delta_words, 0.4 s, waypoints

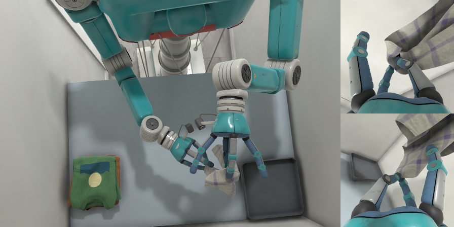R 120 875 -44, 85 -6 -52, -52 0 -86, 0, tips 0 3 122, 76 0 121, 0 8 126, -75 0 122. L 126 605 -47, -7 0 -100, 1 100 0, 0, tips 0 3 125, 75 0 122, 0 -9 125, -76 0 122. Base. Camera 1932, 0 99 13, 100 0 0

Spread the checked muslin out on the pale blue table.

R left 15 up 6 tipnear 2 cw 2 tipleft 2t500530470i500500500m500453444r499500499 L right 11 down 7 near 6 tipaway 1 tipleft 1t500463465i500500500m500544448r500500500
